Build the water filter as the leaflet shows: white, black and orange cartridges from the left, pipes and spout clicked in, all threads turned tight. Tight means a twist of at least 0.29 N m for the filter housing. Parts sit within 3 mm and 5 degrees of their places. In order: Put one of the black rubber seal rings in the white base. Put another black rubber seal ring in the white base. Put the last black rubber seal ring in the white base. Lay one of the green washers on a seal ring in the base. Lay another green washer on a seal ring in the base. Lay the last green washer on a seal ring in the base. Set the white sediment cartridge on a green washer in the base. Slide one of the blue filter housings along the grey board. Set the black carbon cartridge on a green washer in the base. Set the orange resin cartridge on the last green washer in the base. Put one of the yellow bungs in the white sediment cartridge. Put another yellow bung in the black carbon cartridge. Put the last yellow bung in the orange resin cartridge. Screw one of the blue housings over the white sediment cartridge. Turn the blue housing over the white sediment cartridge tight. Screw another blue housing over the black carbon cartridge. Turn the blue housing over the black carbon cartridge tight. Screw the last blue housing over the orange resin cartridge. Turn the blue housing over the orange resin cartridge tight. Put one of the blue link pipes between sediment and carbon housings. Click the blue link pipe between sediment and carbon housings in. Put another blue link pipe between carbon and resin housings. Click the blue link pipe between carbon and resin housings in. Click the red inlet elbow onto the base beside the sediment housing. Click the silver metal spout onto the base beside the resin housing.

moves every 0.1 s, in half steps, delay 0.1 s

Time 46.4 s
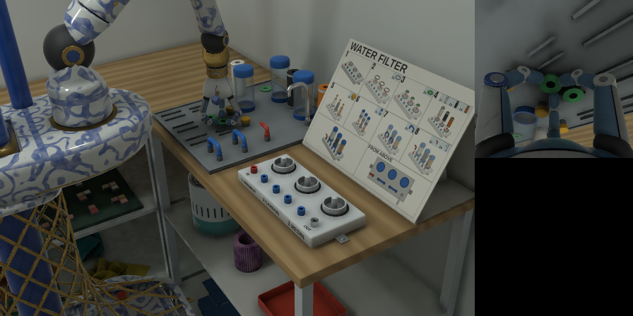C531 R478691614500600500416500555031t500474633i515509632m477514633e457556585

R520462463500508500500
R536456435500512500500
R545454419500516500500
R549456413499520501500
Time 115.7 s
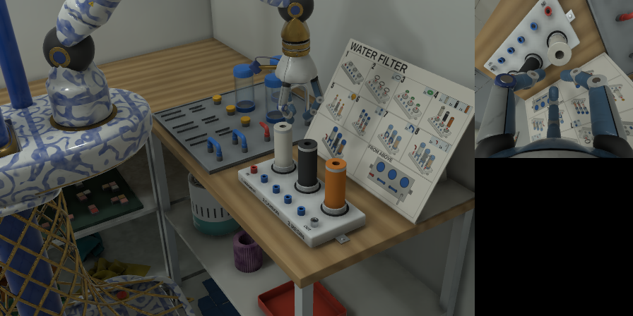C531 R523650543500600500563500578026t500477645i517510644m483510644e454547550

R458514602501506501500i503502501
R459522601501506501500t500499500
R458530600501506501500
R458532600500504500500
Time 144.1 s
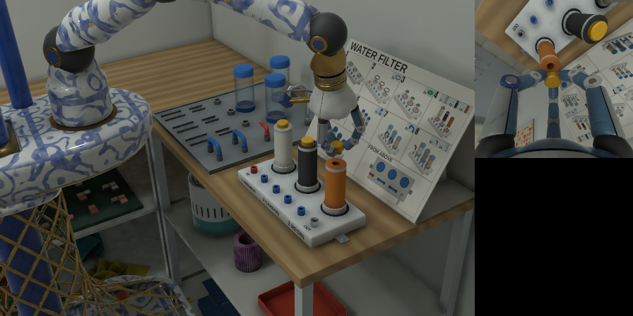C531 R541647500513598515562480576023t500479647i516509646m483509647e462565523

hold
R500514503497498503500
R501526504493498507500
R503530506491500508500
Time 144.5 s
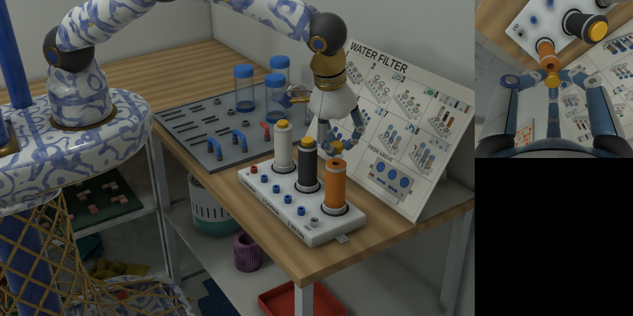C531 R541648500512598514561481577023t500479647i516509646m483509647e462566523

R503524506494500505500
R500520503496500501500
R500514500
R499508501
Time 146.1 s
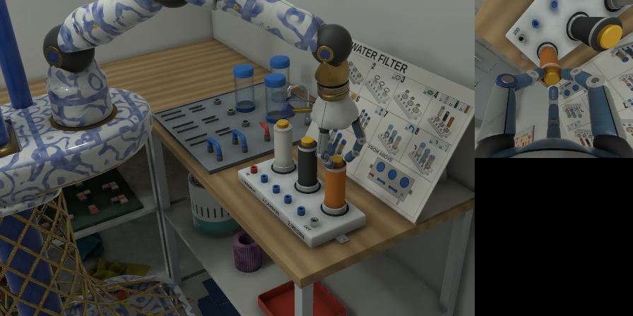C531 R541654501508599510562487577034t500473647i520511646m478512647e465569525

Ri503502500m498502499
R500498500t500499500i503502500m498502500
Rt500498500i503502500m498502500
hold
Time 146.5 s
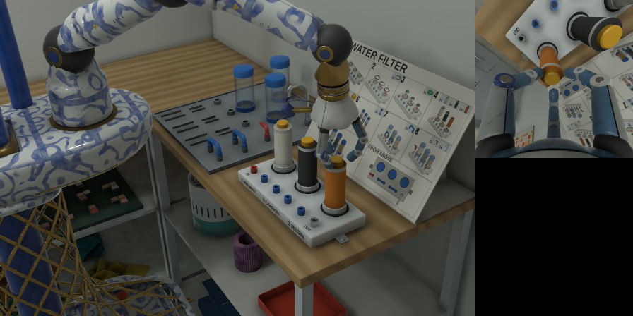C531 R541654501508599510562487577041t500472647i524514646m475514647e465569525

hold
hold
R500498500
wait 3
R498482515500498500500t500494500i505503500m495503500
R494466535497494500500t500489500i510506500m490506500
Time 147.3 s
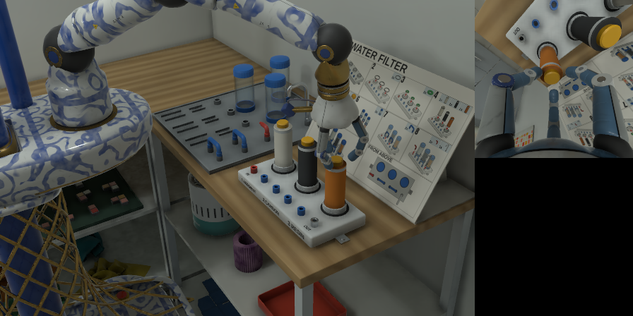C531 R541654501508599510562487577044t500470647i526515646m474515647e465569525

R485466567497488500500t500486500i512507500m488507500
R481474592497482500500
R480478607496480501500t500495500
R479480608497480503500
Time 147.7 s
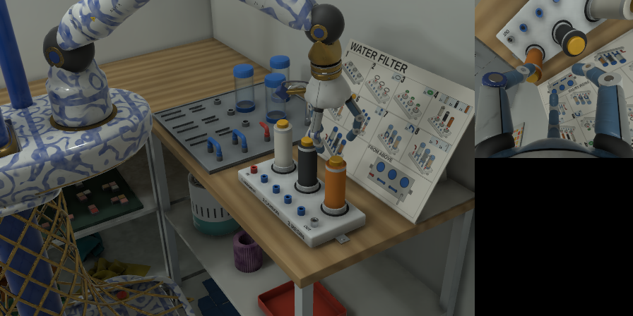C531 R539648514508599509555488582069t500457647i537521647m463521647e461559532

R480480607497480503500
R479480605497480503500
R479480608497480503500
R479482608497480503500
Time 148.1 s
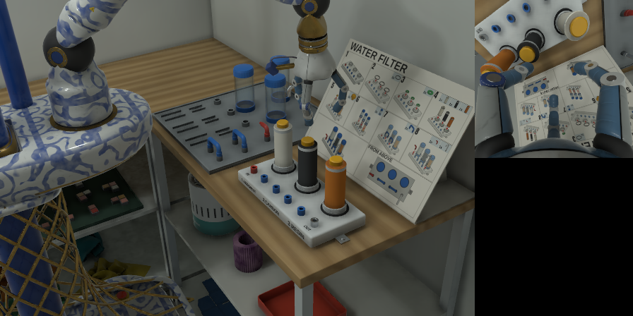C531 R534644537506600507543491590073t500456647i538522646m462522647e456550543

R479488608497480503500
R479492608497480503500
R479498608499480501500
R477504606499480501500
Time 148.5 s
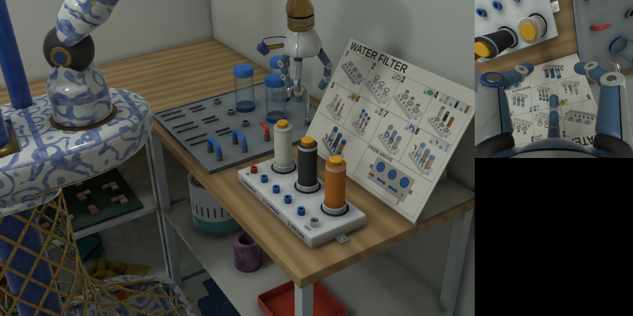C531 R529641560504600504529495596073t500456647i538522646m462522647e453546553

R477510606497480503500
R479514608497480503500
R479514608499480501500
R479514605499480501500
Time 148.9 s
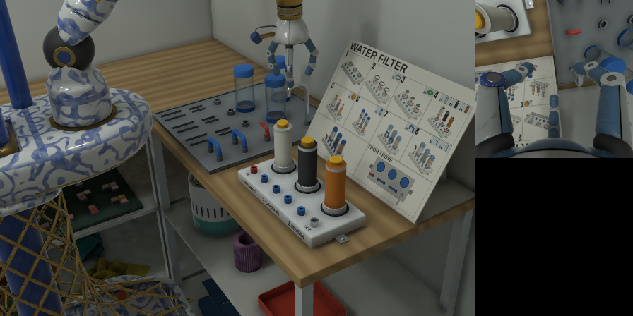C531 R525643583502600503514497599073t500456647i538522646m462522647e453546562

R477516606499478501500
R479518605497478503500
R481520595499480501500
R483522580499484501500
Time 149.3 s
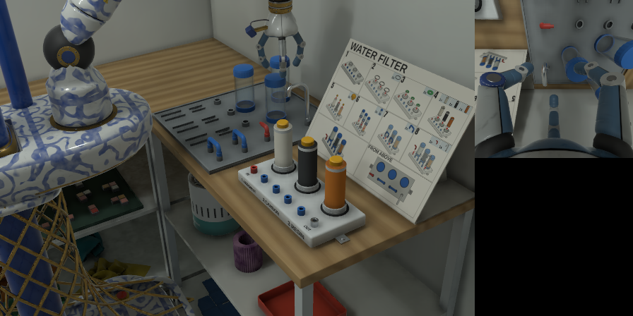C531 R520646606500600501498499600073t500456647i538522646m462522647e455549572

R487520555500490500500
R494518529
R498510513
R500502503
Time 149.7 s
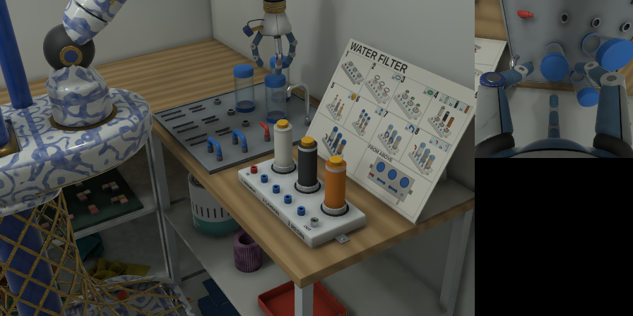C531 R517651619500600500490500600073t500456647i538522646m462522647e457553579

hold
hold
hold
hold
R497518497
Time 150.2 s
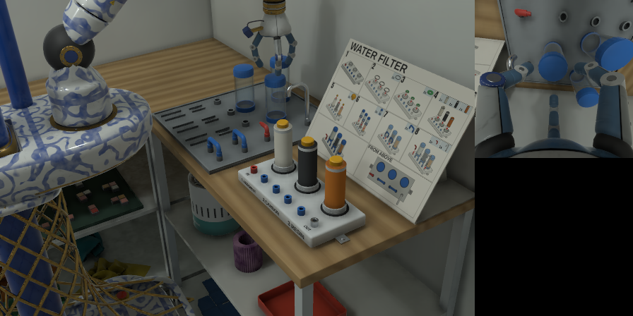C531 R517651619500600500490500600073t500456647i538522646m462522647e457553579

R495534494
R496542496
R499540499499500499500
R500532500
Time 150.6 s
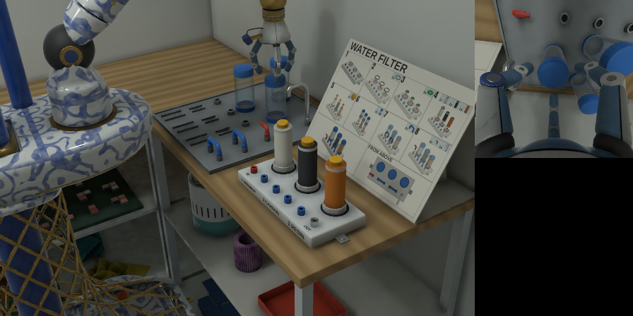C531 R517657618500600500490500600073t500456647i538522646m462522647e458555579

R500522500
R499512499
hold
hold
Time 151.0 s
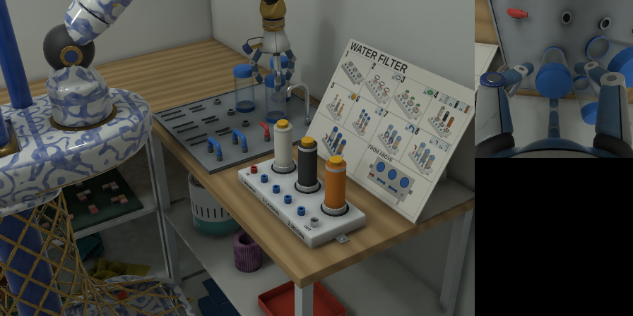C531 R517663618500600500490501600073t500456647i538522646m462522647e460557581

hold
Rt500505500i496498500m504497500
hold
Rt500505500i496498500m504498500
Rt500505500i496498500m505498500
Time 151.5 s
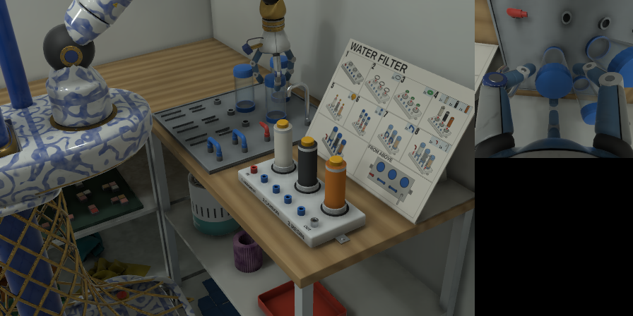C531 R517663618501600500490500600066t500460647i536521647m464520647e460557581

Rt500505500i496497500m505498500
R500500500t500505500i496497500m504497500
Rt500505500i496497500m504497500
Rt500501500i496498500m500499500
Rt500506498i493496498m507496498
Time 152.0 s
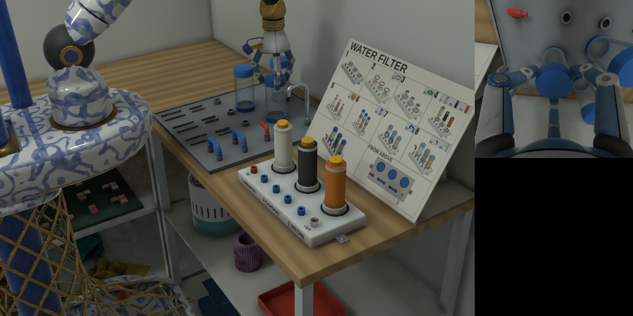C531 R517663618501600500490500600056t500465647i531518647m468518647e460557581

Rt500512496i486492495m515491495
Rt500517494i481489492m522488491
Rm521488492
R499484496
R499460487500496500500
R493442466500488500500
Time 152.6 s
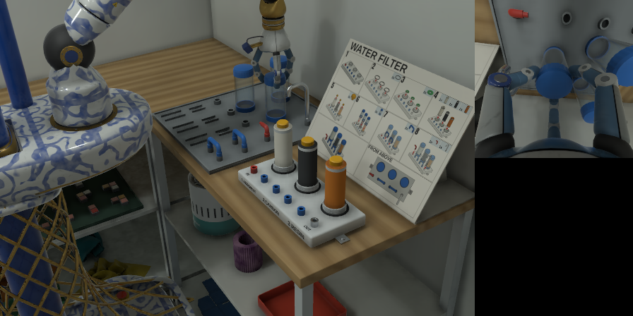C531 R517660618501600500490501599053t500466646i530517646m470518646e459556580

R484438434500480500500
R477440411501474501500
R474444402500470503500
R478446401499470501500
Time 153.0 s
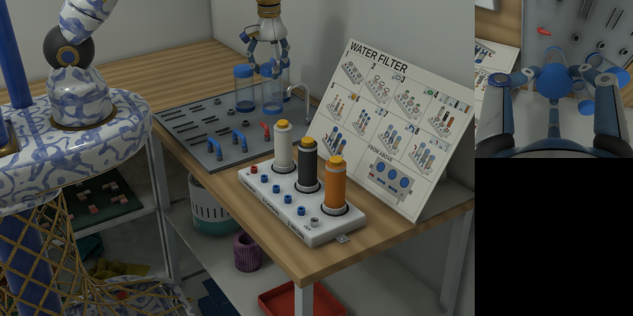C531 R513648603501600500475500597053t500466646i530517646m470518646e452546571

R481446401499472501500
R487446399499472501500
R497446398499470501500
R507446400499472501500
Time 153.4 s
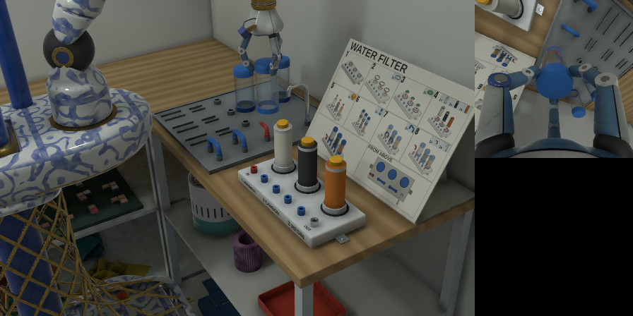C531 R509636582501600500454500589053t500466646i530517646m470518646e442538559

R515446400499472501500
R521446401500470500500
R527450401500468500500
R526458407499472501500
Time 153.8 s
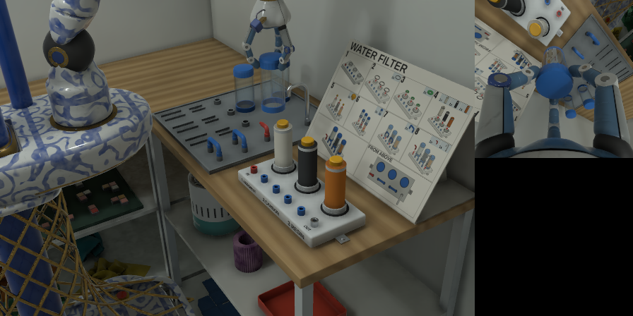C531 R513625560500600500436500577053t500466646i530517646m470518646e437535552

R523472415499476501500
R515492436500482500500
R506512465500490500500
R502520490
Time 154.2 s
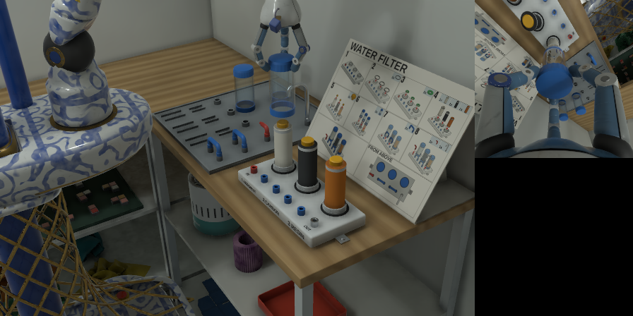C531 R517620544500600501424499565053t500466646i530517646m470518646e439537545

hold
hold
hold
hold
hold
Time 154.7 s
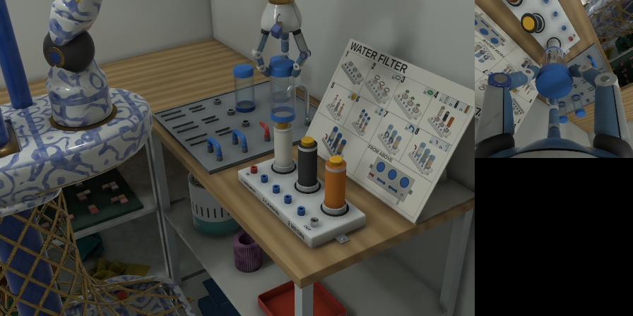C531 R517623544500600500424500565053t500466646i530517646m470518646e440537545

R499516496
R497532494i481490493
R496540496
R499542499
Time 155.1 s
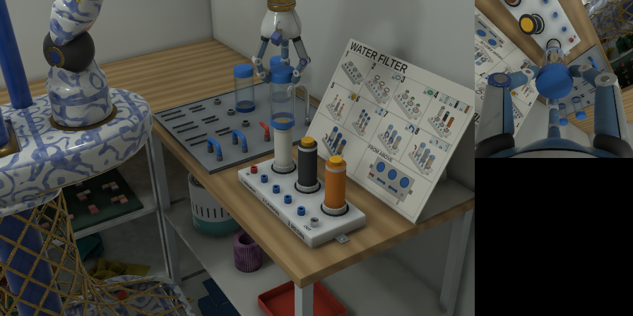C531 R517627543500600500424500565053t500466646i530517646m470518646e440538544

R500556500
R500568500
R499570501
R499564501
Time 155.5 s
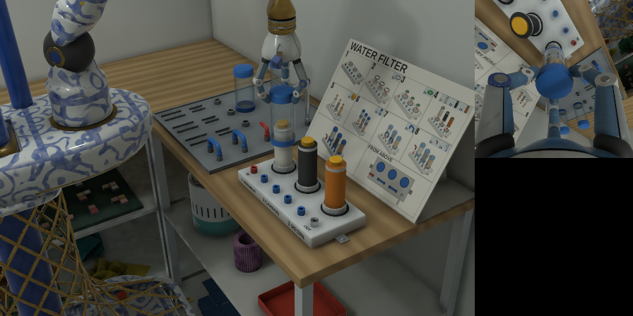C531 R517640543499600500424499565053t500467646i530517646m470518646e444541543

R499550501
R500530500
R500514500
hold
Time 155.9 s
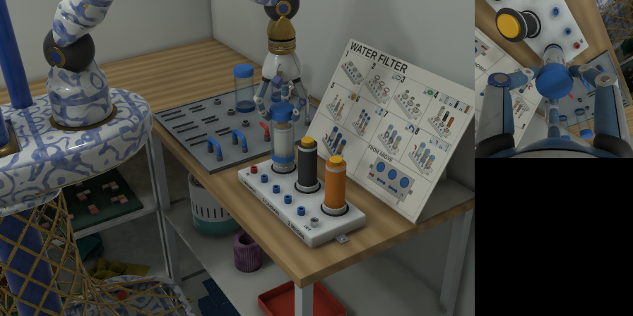C531 R517650543499600500424499565053t500467646i530517646m470518646e449544542

hold
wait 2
R500510500501500499500
R500520500
R500520500
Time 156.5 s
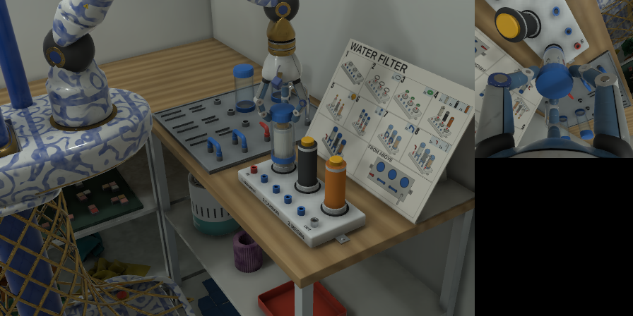C531 R517651543500600500424500565053t500467646i530517646m470518646e449544542

R500516500500508500500
R500510500500544500500
R497504497499584501500
R496504498499604501500
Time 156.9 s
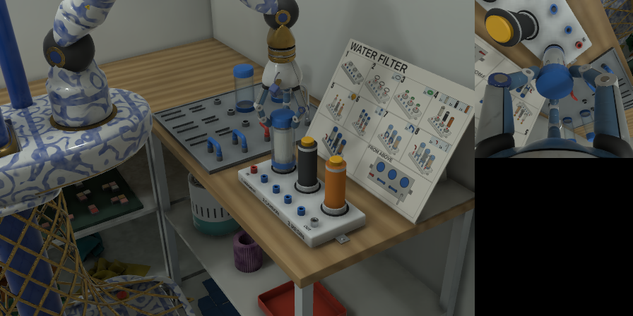C531 R517654543500600501433500574053t500467646i530518646m469518646e450545542

R496504498499610501500
R496504498500610500500e505498536
R497504500501610501500
R497504500500608503500
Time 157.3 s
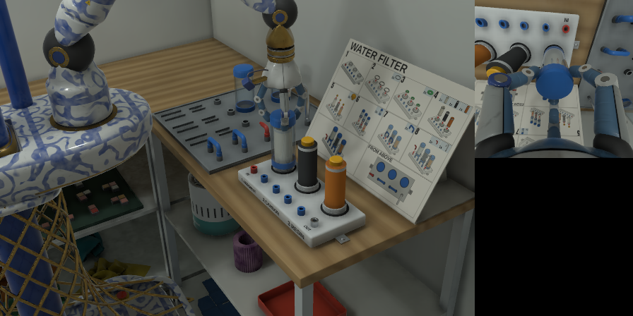C531 R517654543501600500505500600053t500467646i530518646m469518646e451544549

R497504500500608503500
R497504500499610501500
R499504499499610501500
R499504499500608503500t500513496i480490493m520488493
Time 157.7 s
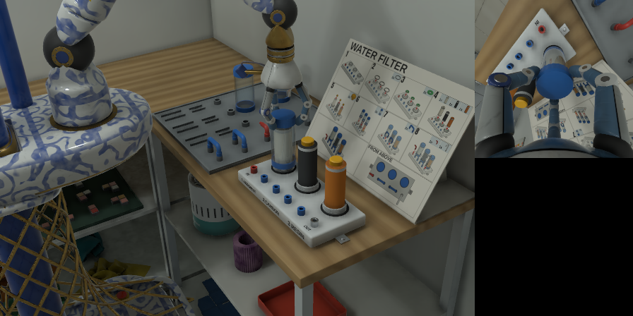C531 R516654544501600500576500565053t500467646i530518646m470519646e452544555

R499504499501608501500
R499504499500610500500
R499504499499610501500
R500506500499608501500
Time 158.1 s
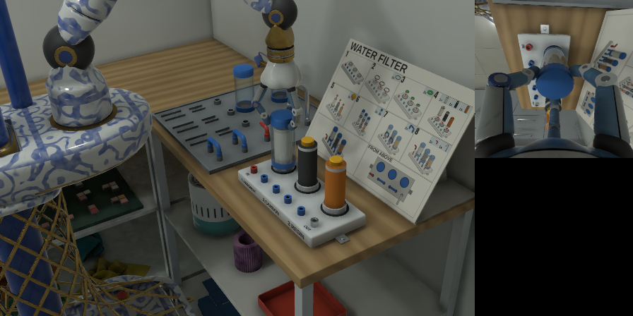C531 R516654544501600500600499491053t500467646i531517646m470519646e452545561

R500506500499608501500
R500504497500610500500
R500506497500610500500
R500506497500610500500
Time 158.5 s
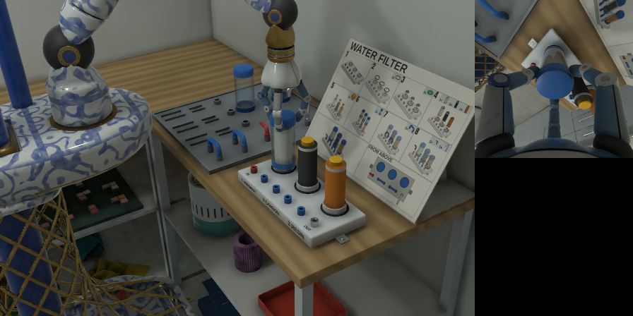C531 R517654544501600500563499422053t500467646i531517646m470518646e453547568

R500506497500610500500t500515496i478492493m518488493
R500506497500608500500
R500506494500608500500
R500506494499610501500
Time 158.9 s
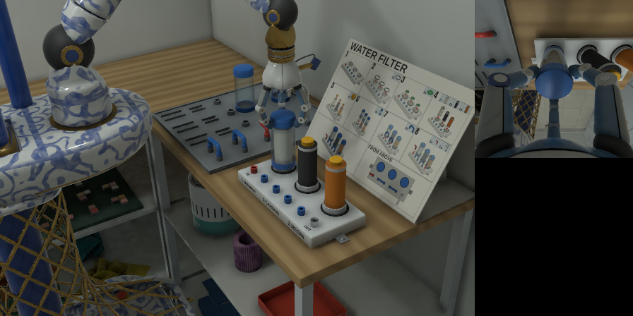C531 R517654544501600500488500401053t500466646i530517646m470517646e455549574

R499506496499610501500
R499506496500610500500i481493493m520491493e511526539
R499506496500602500500
R499506496499564501500
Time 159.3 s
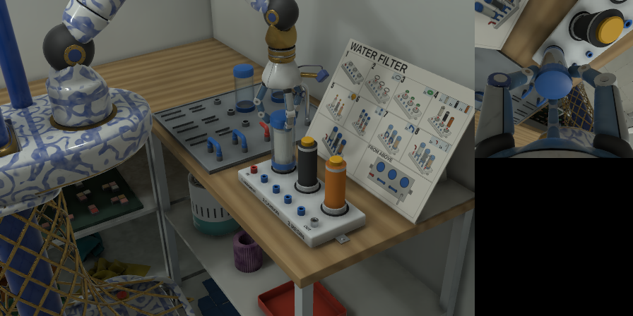C531 R517654544501600500420501440053t500465646i529517646m469516646e456553581

R499506496499524501500
hold
hold
R499506496500498500500t500512496i487493495m517493495
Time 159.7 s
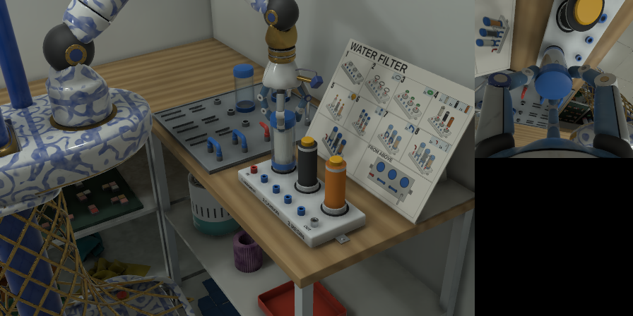C531 R517654544500600500406500465053t500466646i528517646m468517646e457555584

R499506496500494500500t500504499i495498499m506498499
R499506496499494501500t500499500i501500500m500500501
R499506496499486501500t500499500i501500500m500501500
R499506499500450500500t500498500i502501500m500502500
